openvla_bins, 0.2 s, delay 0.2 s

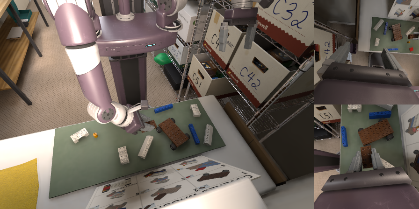R -34 78 633, 56 28 78, 39 74 -55, 30. L 291 -215 590, 6 88 46, -98 14 -15, 94. Base. Camera 645, 5 -62 -79

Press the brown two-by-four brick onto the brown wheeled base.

147 124 139 128 120 118 56 128 128 128 128 128 128 255 128 128 128
